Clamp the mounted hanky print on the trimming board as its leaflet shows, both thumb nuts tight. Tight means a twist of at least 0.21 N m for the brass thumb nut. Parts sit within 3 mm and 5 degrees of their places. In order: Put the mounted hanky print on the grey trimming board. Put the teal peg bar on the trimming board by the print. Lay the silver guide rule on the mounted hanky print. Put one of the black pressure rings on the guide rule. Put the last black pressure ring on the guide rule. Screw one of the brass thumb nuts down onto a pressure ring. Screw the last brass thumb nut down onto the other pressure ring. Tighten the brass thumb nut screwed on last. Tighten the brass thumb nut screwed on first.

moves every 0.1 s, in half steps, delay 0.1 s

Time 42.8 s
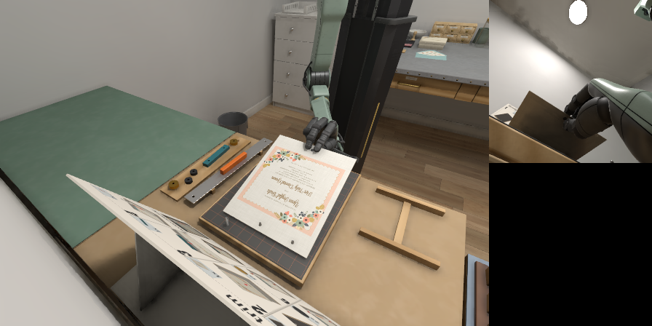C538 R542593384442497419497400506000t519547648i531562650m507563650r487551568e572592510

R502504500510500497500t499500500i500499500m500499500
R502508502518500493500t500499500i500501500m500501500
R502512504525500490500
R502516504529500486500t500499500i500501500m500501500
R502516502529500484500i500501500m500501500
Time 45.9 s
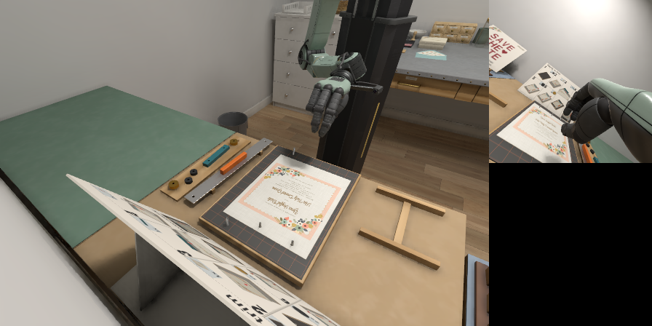C538 R547581390461574446457433439016t520538649i531574650m508574650r487549580e567574526

R500482500e500470502
hold
hold
hold
R500500500
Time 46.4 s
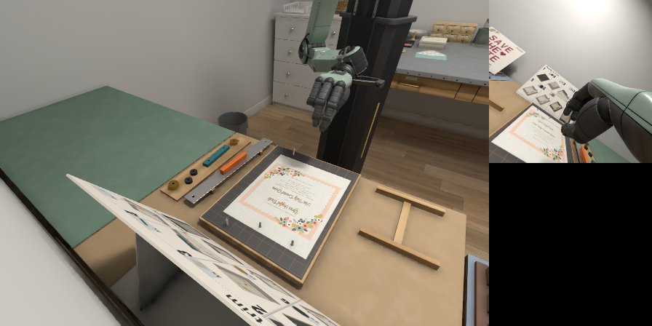C538 R547578390461574446457433439016t520538649i531574650m508574650r487549580e567568527

Rt500499500i500501500m500501500
R494500502500504498500t500496500i500504500m500505500
R484500503502508496500t500494500i500506500m500507500
R466498506503516490500
R449500509503526486500i500503500
R441502512503530484500
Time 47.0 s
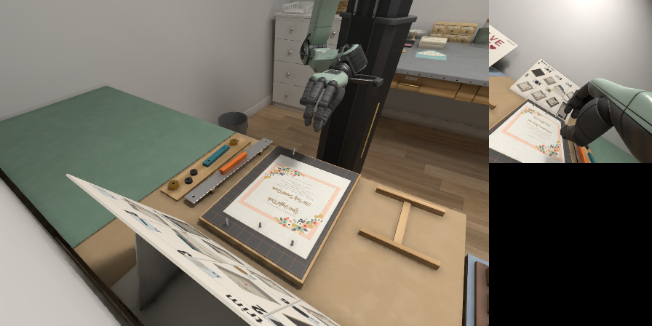C538 R541578391460577450448436443028t520533649i531579650m508580650r487549580e569569525

R437500512503532482500t500499500
R433502512503534482500
R433502512505536482500
R433504512505536482500
R433506512505534484500
